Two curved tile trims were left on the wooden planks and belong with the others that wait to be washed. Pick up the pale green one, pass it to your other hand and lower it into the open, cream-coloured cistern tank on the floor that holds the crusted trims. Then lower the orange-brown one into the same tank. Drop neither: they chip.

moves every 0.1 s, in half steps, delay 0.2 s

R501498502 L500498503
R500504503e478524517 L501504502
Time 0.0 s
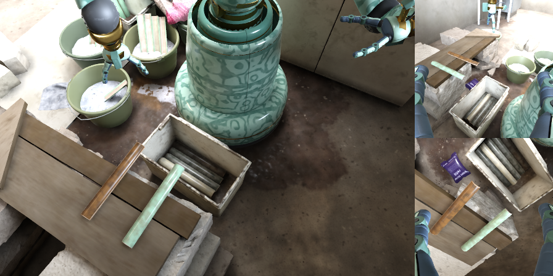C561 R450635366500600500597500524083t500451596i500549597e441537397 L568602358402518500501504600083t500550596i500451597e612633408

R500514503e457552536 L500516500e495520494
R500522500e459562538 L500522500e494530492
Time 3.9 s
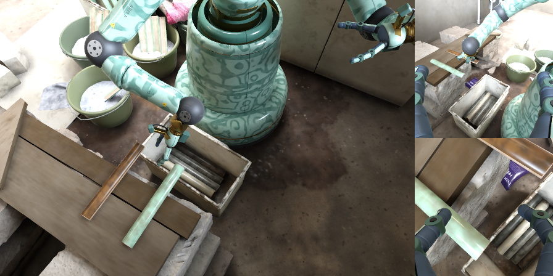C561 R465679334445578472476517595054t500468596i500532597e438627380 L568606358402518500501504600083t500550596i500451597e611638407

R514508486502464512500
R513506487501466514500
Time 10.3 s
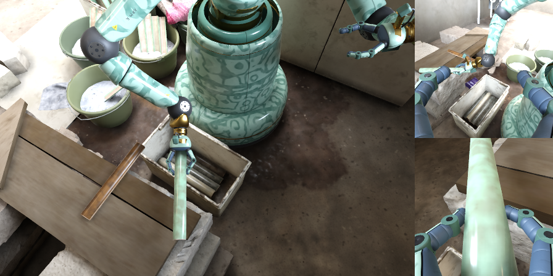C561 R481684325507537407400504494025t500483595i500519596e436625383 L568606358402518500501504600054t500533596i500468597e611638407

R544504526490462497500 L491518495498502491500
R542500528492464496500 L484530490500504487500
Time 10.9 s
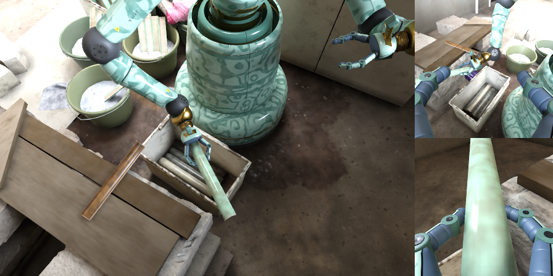C561 R496685334548527417413505451025t500483595i500519596e436626383 L564615355405530503504504600054t500533596i500468597e610638405

R526476530493462498500 L472552481499506476500
R524474530493462498500 L472552484500506477500
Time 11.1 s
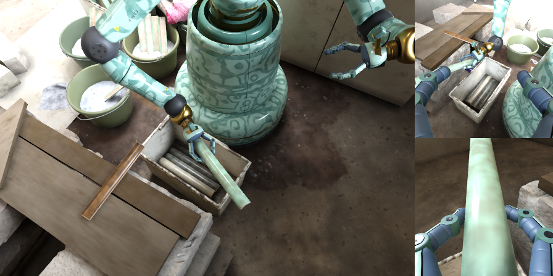C561 R499684337557525422418504442025t500483595i500519596e435624383 L562620353407536504506503600054t500533596i500468597e609638404

R522472528492462496500 L473552485500506477500
R521470529493462495500 L472550487500506477500
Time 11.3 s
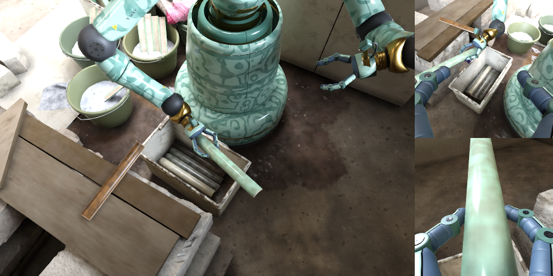C561 R502681340568523430428503431025t500483595i500519596e434622383 L559626351411544506508503600054t500533596i500468597e607638402

R521468529495462497500t500529484 L471550490500506477500
R520466528495462497500 L471548492498506478500
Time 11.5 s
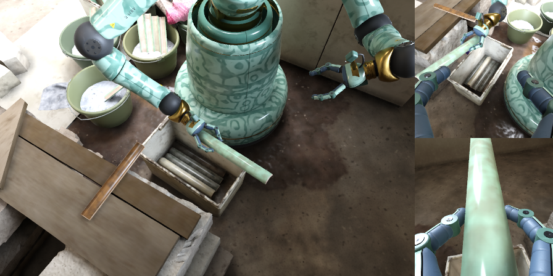C561 R505678344579519442441502419025t500483595i500519596e433620382 L555633349416553509512502599054t500533596i500468597e606638400

R518466526495462494500 L471544495498506478500
R518466526495462494500 L475540497498504481500
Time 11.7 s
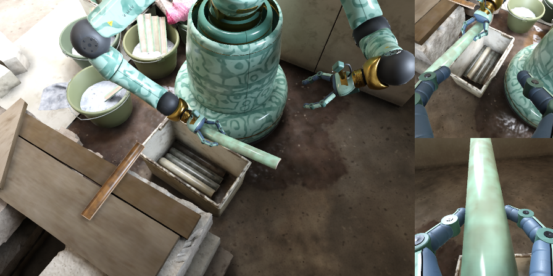C561 R507675347585518451450502414026t500483595i500519596e432617381 L553637348420559510514501599054t500533596i500468597e604639398

R517468528496464495500e501478479 L479532499498504484500
R513472523496470495500i500460469 L484522500498504488500
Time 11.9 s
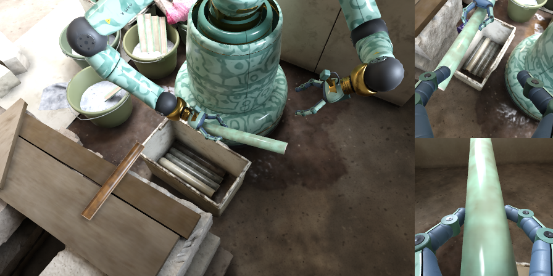C561 R508672349592515463462501407026t500483595i500519596e432615379 L550642348425565512516500599054t500533596i500468597e603639397

R511478517498478497500t500528484 L488514502499502493500
R506488511499488498500 L494508502
